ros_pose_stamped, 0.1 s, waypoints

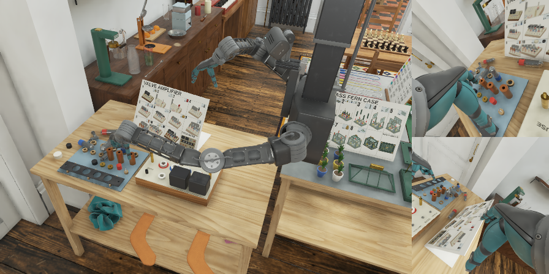R 515 -24 1183, 0 0 -100, 100 0 0, 96, tips 15 -12 123, 21 106 124, 4 106 125, -13 107 122. L 761 374 986, 5 -3 -100, -87 49 -6, 72, tips 15 12 123, 15 -106 124, 6 -43 74, -10 -41 66. Base. Camera 69 1239 1936, 25 -73 -63, -94 -34 3
right_pose: {position: {x: 0.5152, y: -0.0235, z: 1.1829}, orientation: {x: -0.707, y: -0.707, z: 0.000, w: 0.000}}
right_gripper: {position: 0.0960}
right_thumb: {thumb_x: 0.0149, thumb_y: -0.0120, thumb_z: 0.1231}
right_index: {index_x: 0.0211, index_y: 0.1056, index_z: 0.1242}
right_middle: {middle_x: 0.0039, middle_y: 0.1063, middle_z: 0.1253}
right_ring: {ring_x: -0.0126, ring_y: 0.1067, ring_z: 0.1216}
left_pose: {position: {x: 0.7613, y: 0.3737, z: 0.9858}, orientation: {x: -0.502, y: 0.864, z: -0.027, w: 0.015}}
left_gripper: {position: 0.0718}
left_thumb: {thumb_x: 0.0151, thumb_y: 0.0123, thumb_z: 0.1230}
left_index: {index_x: 0.0153, index_y: -0.1056, index_z: 0.1238}
left_middle: {middle_x: 0.0060, middle_y: -0.0434, middle_z: 0.0741}
left_ring: {ring_x: -0.0100, ring_y: -0.0405, ring_z: 0.0657}
base: {forward: 0.0000, left: 0.0000, turn_left: 0.000}

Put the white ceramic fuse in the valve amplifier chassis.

right_pose: {position: {x: 0.5152, y: -0.0235, z: 1.1830}, orientation: {x: -0.707, y: -0.707, z: 0.000, w: 0.000}}
left_pose: {position: {x: 0.7614, y: 0.3742, z: 0.9832}, orientation: {x: -0.501, y: 0.865, z: -0.027, w: 0.014}}
left_gripper: {position: 0.0694}
left_thumb: {thumb_x: 0.0151, thumb_y: 0.0091, thumb_z: 0.1240}
left_index: {index_x: 0.0153, index_y: -0.1026, index_z: 0.1248}
left_middle: {middle_x: 0.0060, middle_y: -0.0431, middle_z: 0.0746}
